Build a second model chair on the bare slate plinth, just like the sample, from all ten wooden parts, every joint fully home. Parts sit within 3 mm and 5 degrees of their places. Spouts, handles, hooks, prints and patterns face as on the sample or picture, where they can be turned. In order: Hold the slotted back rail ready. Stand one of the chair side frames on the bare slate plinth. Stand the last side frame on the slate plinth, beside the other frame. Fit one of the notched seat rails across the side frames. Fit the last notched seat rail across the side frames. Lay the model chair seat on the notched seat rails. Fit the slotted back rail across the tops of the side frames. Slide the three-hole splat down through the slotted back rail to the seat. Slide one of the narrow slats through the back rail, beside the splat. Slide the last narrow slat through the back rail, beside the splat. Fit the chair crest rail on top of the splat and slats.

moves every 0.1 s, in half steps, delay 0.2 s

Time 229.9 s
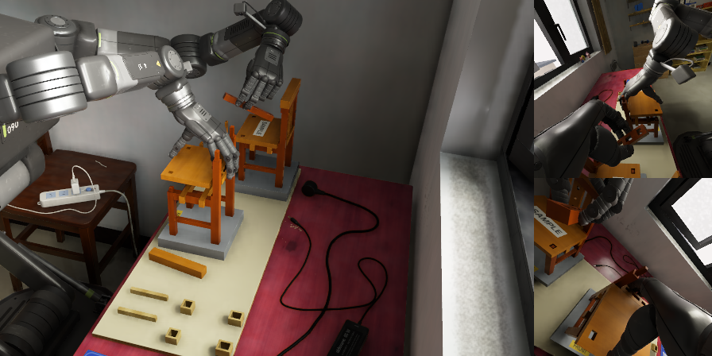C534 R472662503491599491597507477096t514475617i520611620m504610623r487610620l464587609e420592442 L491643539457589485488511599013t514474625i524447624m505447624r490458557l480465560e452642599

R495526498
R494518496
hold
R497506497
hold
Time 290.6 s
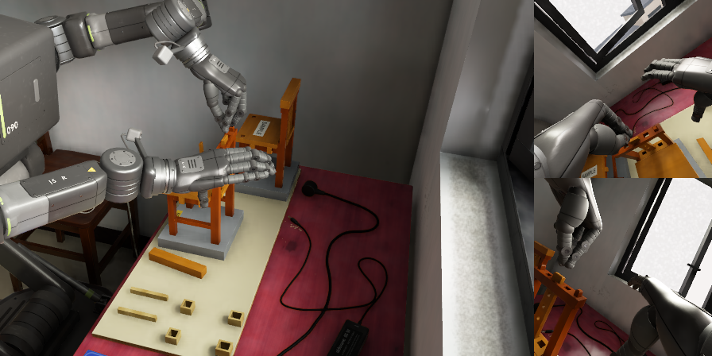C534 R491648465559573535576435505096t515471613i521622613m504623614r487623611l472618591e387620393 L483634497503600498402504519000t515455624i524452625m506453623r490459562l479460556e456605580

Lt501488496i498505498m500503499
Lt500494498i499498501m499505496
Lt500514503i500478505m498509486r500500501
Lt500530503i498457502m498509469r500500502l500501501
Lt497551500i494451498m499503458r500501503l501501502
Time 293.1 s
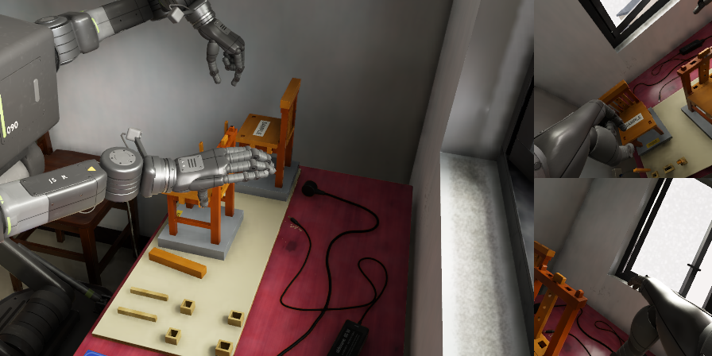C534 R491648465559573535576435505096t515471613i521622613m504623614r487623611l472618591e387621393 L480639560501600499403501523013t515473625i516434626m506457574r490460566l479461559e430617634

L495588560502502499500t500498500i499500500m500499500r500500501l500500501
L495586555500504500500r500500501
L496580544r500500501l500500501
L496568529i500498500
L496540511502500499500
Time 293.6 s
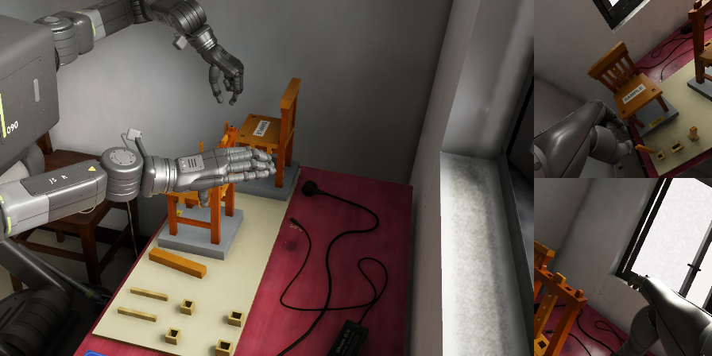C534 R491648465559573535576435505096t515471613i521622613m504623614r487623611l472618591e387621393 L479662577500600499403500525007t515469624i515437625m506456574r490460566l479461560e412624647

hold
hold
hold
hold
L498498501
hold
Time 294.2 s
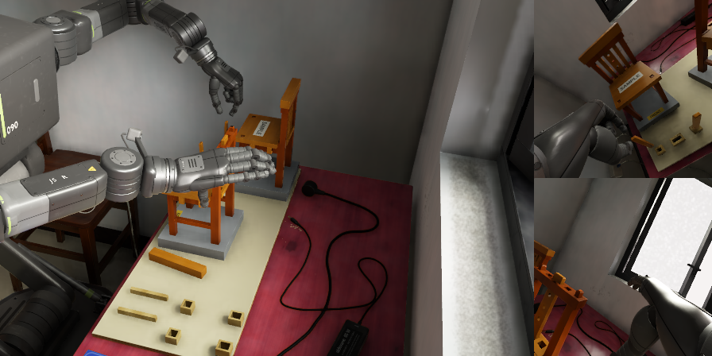C534 R491648465559573534576435505096t515471613i521622613m504623614r487623611l472618591e387621393 L479670579501600500403501525009t515470625i516437625m506456574r490460566l478461560e407625649

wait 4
L498496496
hold
L498498496
hold
hold
L498514496
L500532496501498502500
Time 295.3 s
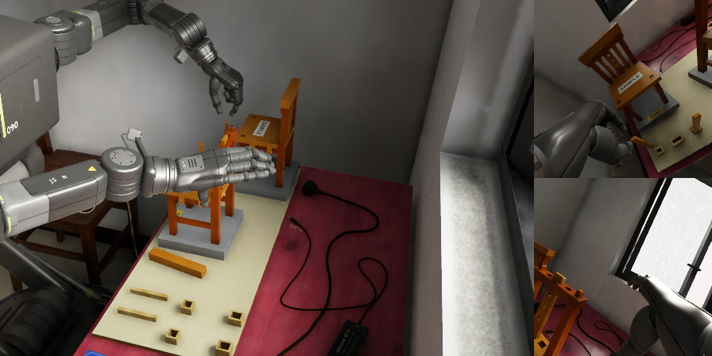C534 R491648465559573534576435505096t515471613i521622613m504623614r487623611l472618591e387621393 L479670579500600500403501525009t515470625i516437625m506456574r490460566l478461560e407625648

L500536496
L501528497
L499514498
L497504499
hold
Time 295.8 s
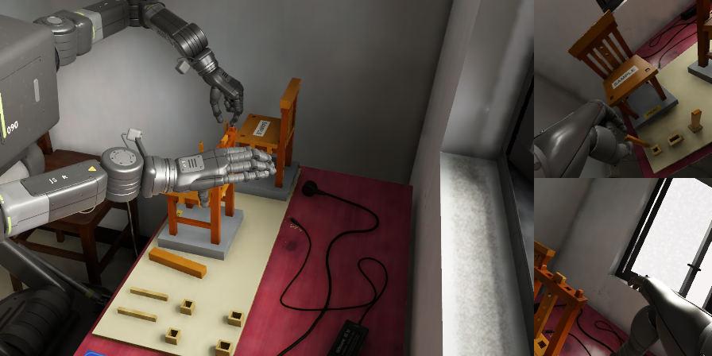C534 R491648465559573534576435505096t515471613i521622613m504623614r487623611l472618591e387621393 L479677578499600500403499524009t515470625i516437625m506456574r490460566l478461560e409626648

hold
hold
Lt500494500i500504500
hold
Lt500494500i500504500
Lt500494499i501504500
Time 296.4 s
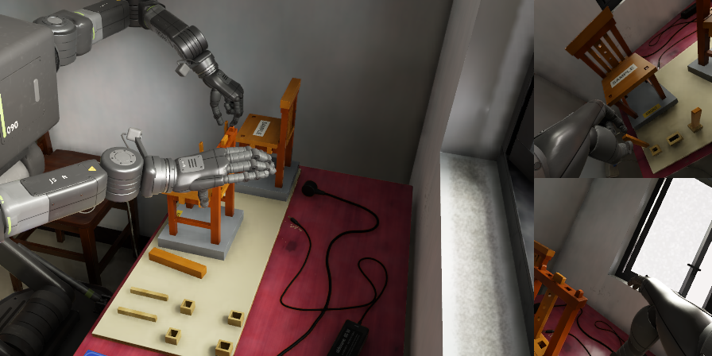C534 R491648465559573534576435505096t515471613i521622613m504623614r487623611l472618591e387621393 L479678578500600500403500524005t515467625i516439625m506456574r490460566l478461560e409627648

Lt500495500i501504501
Lt500495500i501504500
Lt500500499i500502499
Lt501489496i502512495m500501498r500500498l501500498
Lt503478490i504522489m500500497r500500497l501500497
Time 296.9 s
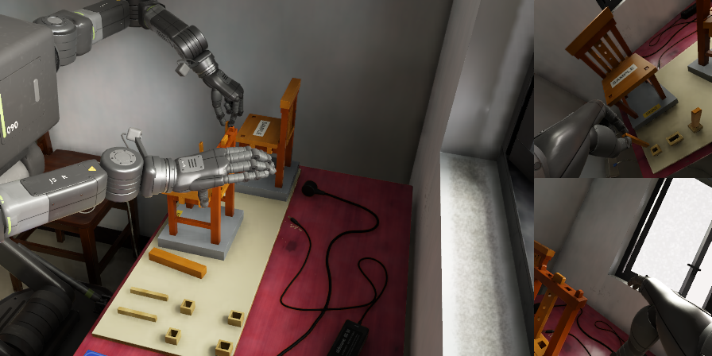C534 R491648465559573534576435505096t515471613i521622613m504623614r487623611l472618591e387621393 L479677578500600500403500524000t515461625i516443626m506456574r490460566l478461560e409627648

Lt504471485i505528485m500500497r500500497
Lt504472486m500500497r500500497l501500497
Lm500500497r500500497
Lm500500497r500500497l501499498
Lm500500497r500500497l500500498
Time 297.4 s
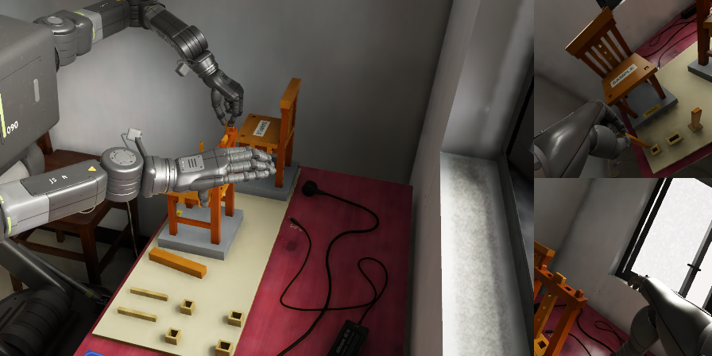C534 R491648465559573534576435505096t515471613i521622613m504623614r487623611l472618591e387621393 L479678578500600500403500524000t515459623i517445625m506456571r490460562l479461556e409627648

hold
Lm500500497r500499497l500500498
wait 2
L497486499m500500497r500499498l500499499
L497474499
L497468499
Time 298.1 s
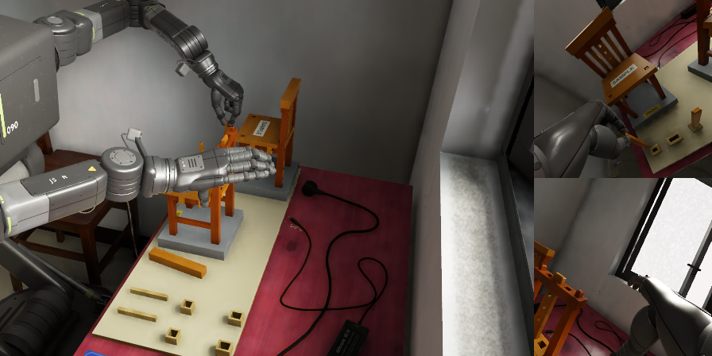C534 R491648465559573534576435505096t515471613i521622613m504623614r487623611l472618591e387621393 L479677578499600500403499524000t515459623i517445625m506456566r490459558l479460553e409627648

L497472499m500499499r499499499l500499499
L497482499
hold
hold
hold
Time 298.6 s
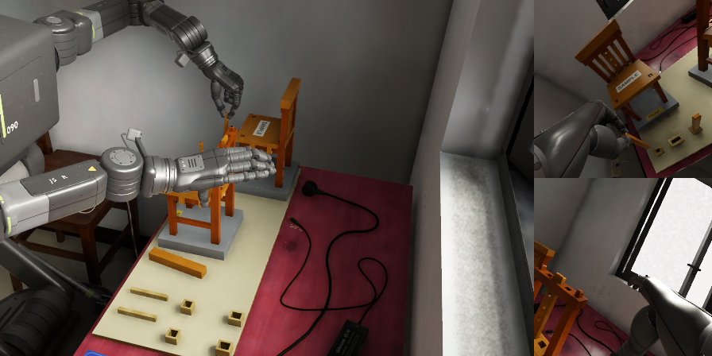C534 R491648465559573534576435505096t515471613i521622613m504623614r487623611l472618591e387621393 L479672578500600500403500524000t515459623i517445625m506455563r490458556l478459551e409626648

hold
L489472490
L477448480501498497500
L463442467
L451448457500498500500
L447450452e529484487
L446448450500498500500
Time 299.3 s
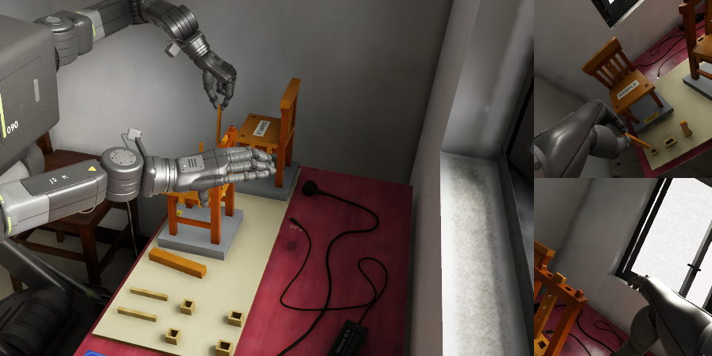C534 R491648465559573534576435505096t515471613i521622613m504623614r487623611l472618591e387621393 L474662573501600500403501524000t515459623i517445625m506455563r490458556l478459551e410625647

L447446452
L447450452
L449450451498498501500
L453450451
L463452449
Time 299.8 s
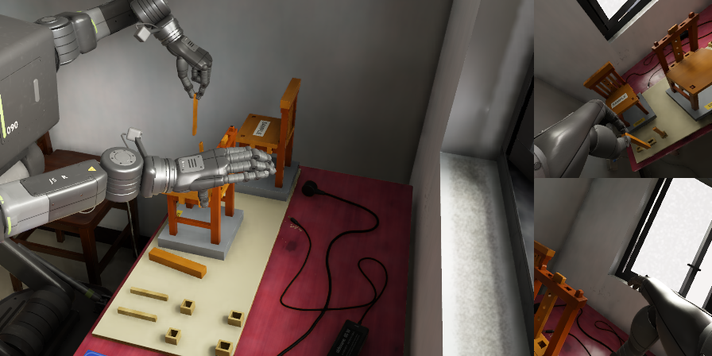C534 R491648465559573534576435505096t515471613i521622613m504623614r487623611l472618591e387621393 L460649560501600500402501522000t515459623i517445625m506455563r490458556l478459551e420620642

L478454448500500500500
L494454445500498500500e555460439
L507456444e547458439
L521458442
L535460442499498498500
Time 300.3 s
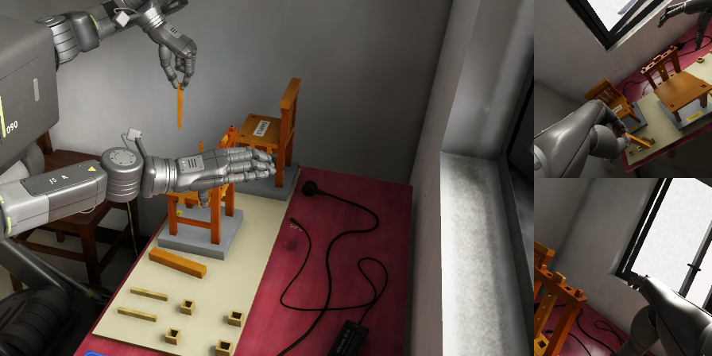C534 R491648465559573534576435505096t515471613i521622613m504623614r487623611l472618591e387620393 L454637547501600499402501521000t515459623i517445625m506455563r490458556l478459551e435611629

L543460440
L544462442t505473487r500499500
L544462442499498498500
L545460440
L545462440
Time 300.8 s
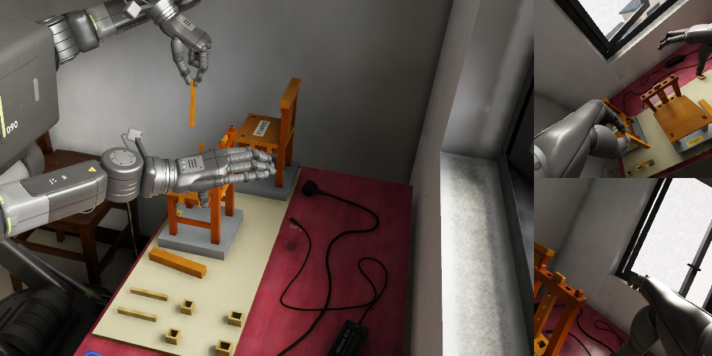C534 R491648465559573535576435505096t515471613i521622613m504623614r487623611l472618591e387620393 L463627531502600499402502519000t515459623i517445625m506455563r490458556l478459551e445603611

L547462439499498498500
L546460441
L544460442e506474442
L545464444
L540470448498498496500
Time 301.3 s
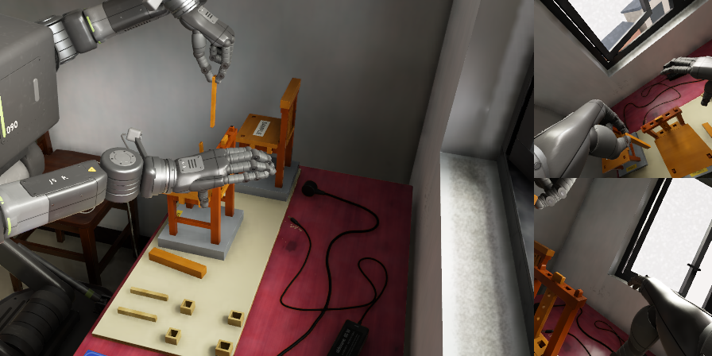C534 R491648465559573535576435505096t515471613i521622613m504623614r487623611l472618591e387620393 L478616513502600499402502518000t515459624i517445625m506455563r490457556l478459551e451597593

L526490466
L511510486
L504512498
hold
hold
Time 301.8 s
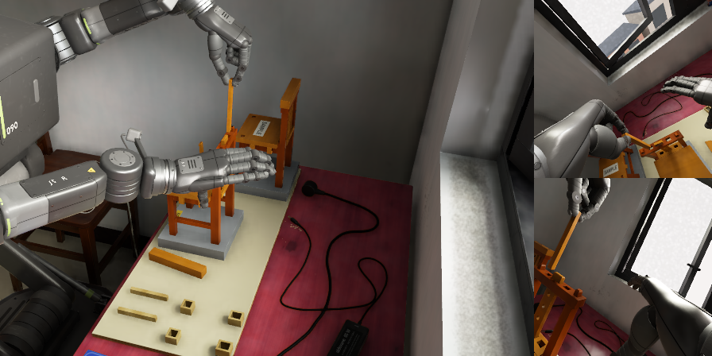C534 R491648465559573535576435505096t515471613i521622613m504623614r487623611l472618591e387621393 L485613503503600499401503517000t515459624i517445625m506455563r490457556l478459551e452594582

hold
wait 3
L498498505
hold
hold
hold
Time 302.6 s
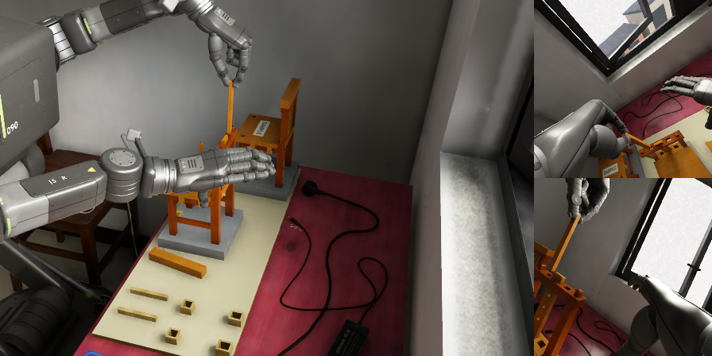C534 R491648465559573535576435505096t515471613i521622613m504623614r487623611l472618591e387621393 L486613503503600499401504517000t515459624i517445625m506455563r490457556l478459551e452594582

Lt506472486i505527486
hold
hold
L496502500500498500500
L495504498
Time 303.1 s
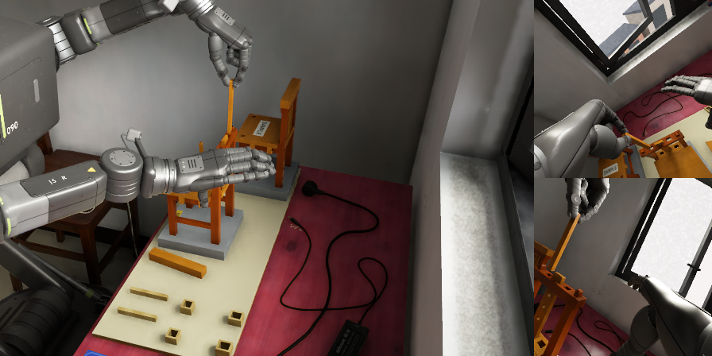C534 R491648465559573535576435505096t515471613i521622613m504623614r487623611l472618591e387621393 L486613503503600499401504517000t516459624i516445625m506455563r490457556l478459551e452594582

L495506498501498497500
L496506500501496497500
hold
hold
hold
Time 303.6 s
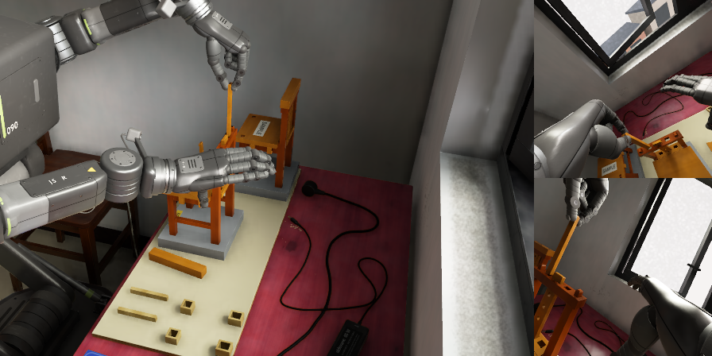C534 R491648465559573535576435505096t515471613i521622613m504623614r487623611l472618591e387621393 L485615503504600499401505514000t516459624i516445625m506455563r490457556l478459551e452595581

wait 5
L496500502500502500500
L496502502500504500500
L496504502
hold
L499502503
L499500503
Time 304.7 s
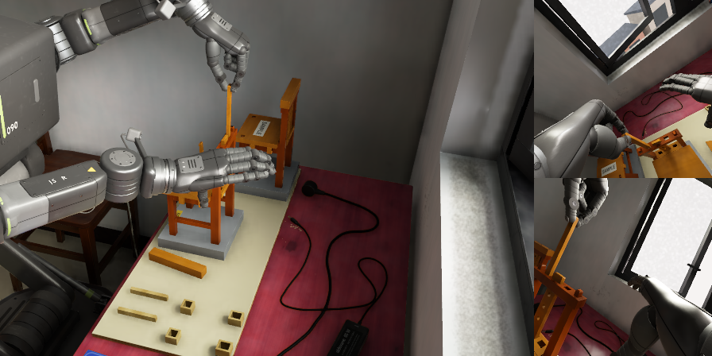C534 R491648465559573535576435505096t515471613i521622613m504623614r487623611l472618591e387621393 L485616503504600499401504516000t516459624i516445625m506455563r490457556l478459551e452595582

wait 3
Lt505473486
hold
hold
L496514502500502500500
L496532502499504498500
L499542503
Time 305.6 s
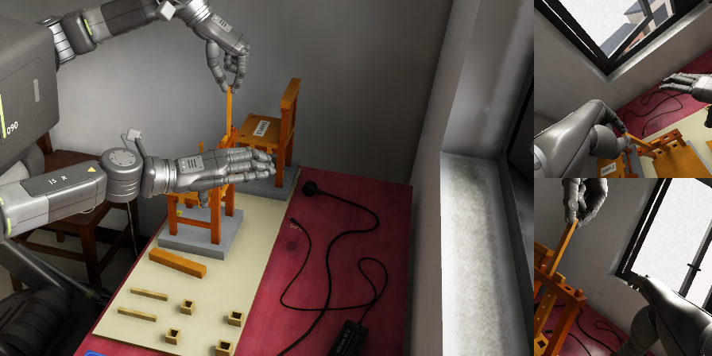C534 R491648465559573535576435505096t515471613i521622613m504623614r487623611l472618591e387621393 L485616503504600499401504516000t516459623i516445625m506455563r490457556l478459551e452596582

L499542503
L499540503e503514507
L499540503
L499540503
L498540501
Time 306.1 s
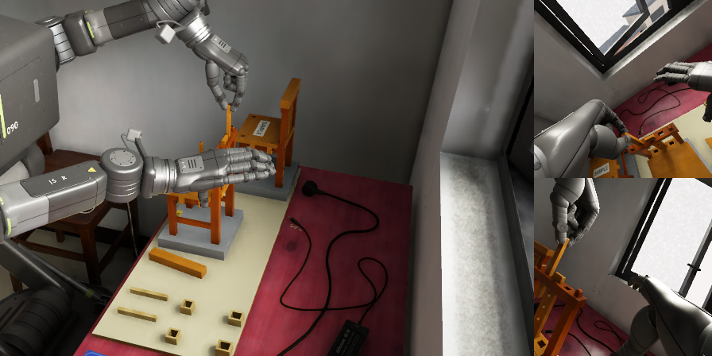C534 R491648465559573535576435505096t515471613i521622613m504623614r487623611l472618591e387621393 L485627502505600499402505518000t516459623i516445625m506455563r490457556l478459551e454601584

L498540501
L499536503
L497524503t504474487
hold
hold
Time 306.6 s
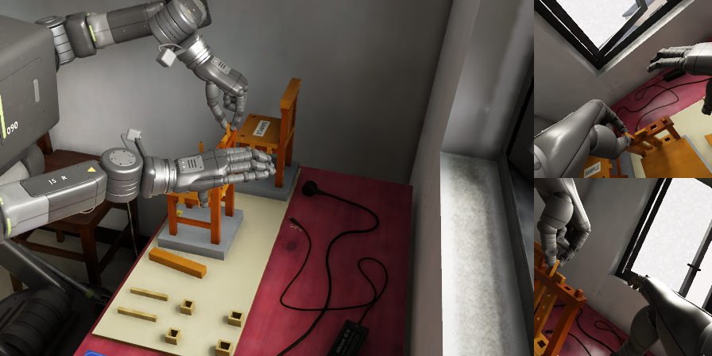C534 R491648465559573535576435505096t515471613i521622613m504623614r487623611l472618591e387621393 L484638503505600499402505518000t516459623i516445625m506455563r490457556l478459551e455606585

hold
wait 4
L498500501500502500500
L498504501499502498500
L497504503499502498500
L497502503
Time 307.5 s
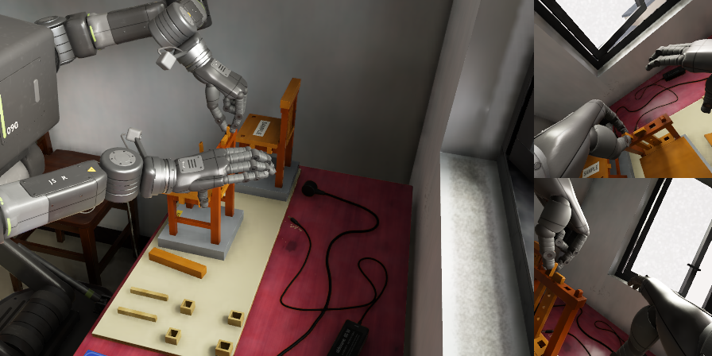C534 R491648465559573535576435505096t515471613i521622613m504623614r487623611l472618591e387621393 L484639502505600499402505519000t516459623i516445625m506455563r490457556l478459551e455607586

hold
hold
hold
hold
hold
hold
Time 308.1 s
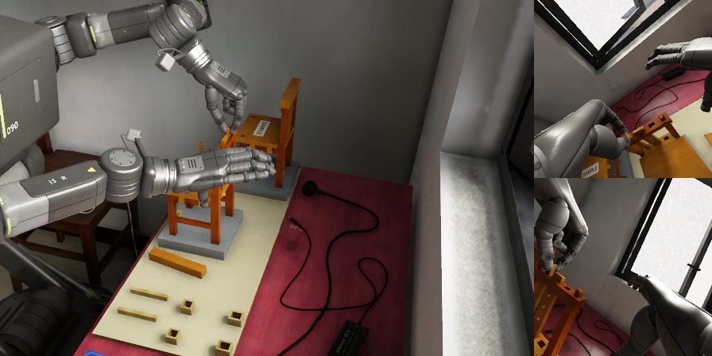C534 R491648465559573535576435505096t515471613i521622613m504623614r487623611l472618591e387621393 L484639503506600499402506519000t516459623i516445625m506455563r490457556l478459551e455607586

L498498501501500497500
L498500501500500496500
hold
hold
Lt504474487i506528485
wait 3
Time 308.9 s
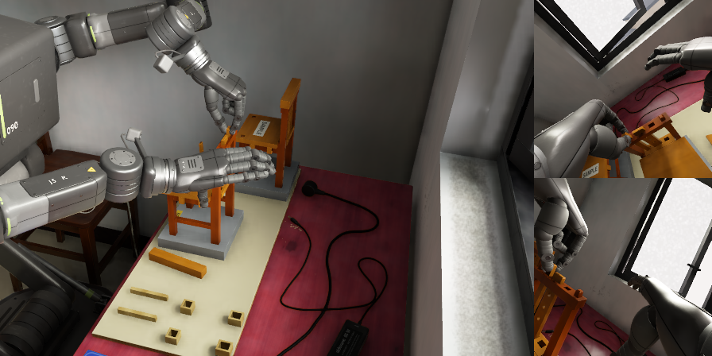C534 R491648465559573535576435505096t515471613i521622613m504623614r487623611l472618591e387621393 L484639502508600499402508519000t516459623i516445625m506455563r490457556l478459551e455607586

hold
hold
L497500503
L497502503
L499504503
L499504503
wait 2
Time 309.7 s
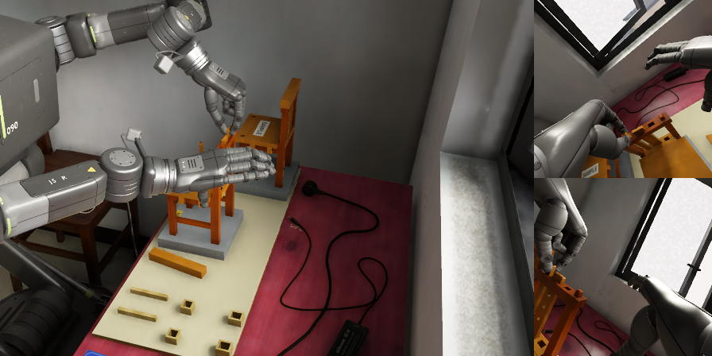C534 R491648465559573535576435505096t515471613i521622613m504623614r487623611l472618591e387621393 L484640503508600499402508519000t516459623i516445625m506455563r490457556l478459551e455608586

L498502501500500500500
hold
hold
hold
hold
hold
hold
L499500503
hold
L498502501
Lt503474488
L496504502
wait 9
L499500503
L499498503
L498496501501500502500
hold
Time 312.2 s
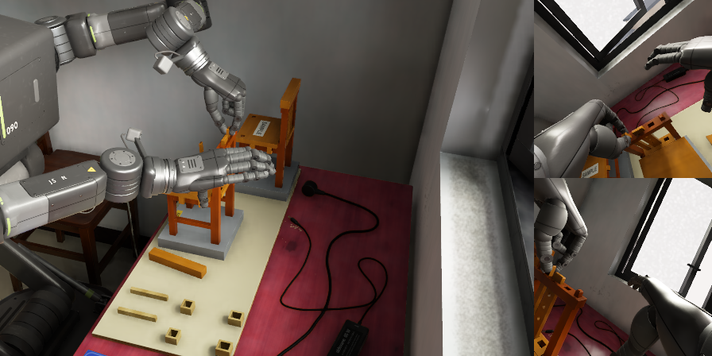C534 R491648465559573535576435505096t515471613i521622613m504623614r487623611l472618591e387621393 L484640502508600499402508519000t515459623i516445625m506455563r490457556l478459551e455608586

hold
hold
hold
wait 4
L499498503502500499500
hold
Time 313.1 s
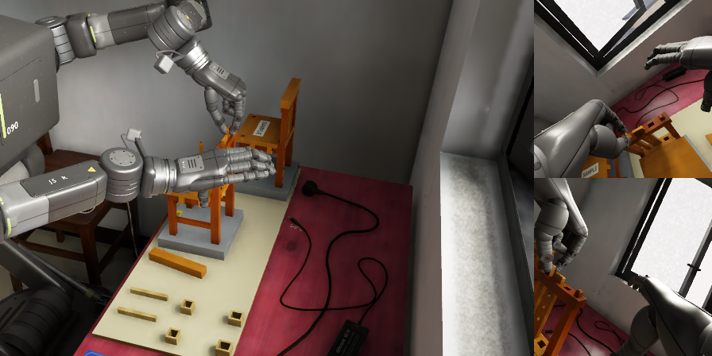C534 R491648465559573535576435505096t515471613i521622613m504623614r487623611l472618591e387621393 L484640502507600499402507519000t515459624i516445625m506455563r490457556l478459551e455608586

hold
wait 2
L498498501501500502500
L498500501
hold
L499502503
